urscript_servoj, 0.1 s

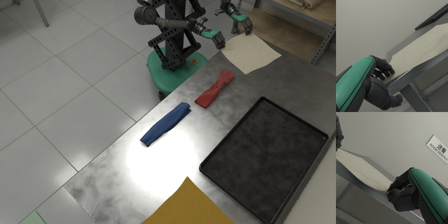R joints 32 49 -86 110 -59 -67 112, 443 -116 7, 71 6 -70, 69 7 72, 0, tips 15 48 121, 20 58 126, 4 55 125, -13 51 122, -28 52 109. L joints 13 40 -57 108 -49 -44 91, 465 85 -8, 58 -12 -81, -80 12 -59, 52, tips 15 -15 124, 21 -81 125, 4 -83 125, -13 -80 122, -27 -82 109. Torso joints 291. Base. Camera 1024 -1214 1042, -39 42 -82, 73 68 0
servoj([0.5509, 0.8563, -1.5054, 1.9263, -1.0328, -1.1651, 1.9527]) # right
rq_move(255) # right
set_thumb([0.015, 0.048, 0.121]) # right
set_index([0.020, 0.058, 0.126]) # right
set_middle([0.004, 0.055, 0.125]) # right
set_ring([-0.013, 0.051, 0.122]) # right
set_little([-0.028, 0.052, 0.109]) # right
servoj([0.2275, 0.7045, -1.0014, 1.8912, -0.8538, -0.7759, 1.5879]) # left
rq_move(116) # left
set_thumb([0.015, -0.015, 0.124]) # left
set_index([0.021, -0.081, 0.125]) # left
set_middle([0.004, -0.083, 0.125]) # left
set_ring([-0.013, -0.080, 0.122]) # left
set_little([-0.027, -0.082, 0.109]) # left
set_torso([0.291])
set_base([0.000, 0.000, 0.0000])

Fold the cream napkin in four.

servoj([0.5509, 0.8556, -1.5055, 1.9254, -1.0326, -1.1649, 1.9527]) # right
rq_move(254) # right
set_thumb([0.018, 0.064, 0.113]) # right
set_index([0.020, 0.041, 0.119]) # right
set_middle([0.004, 0.050, 0.122]) # right
servoj([0.2054, 0.6992, -0.9983, 1.8857, -0.9198, -0.7830, 1.6279]) # left
rq_move(135) # left
set_thumb([0.015, -0.017, 0.124]) # left
set_index([0.021, -0.076, 0.125]) # left
set_middle([0.004, -0.078, 0.125]) # left
set_ring([-0.013, -0.077, 0.122]) # left
set_little([-0.027, -0.079, 0.109]) # left
set_base([0.000, 0.000, -0.0001])
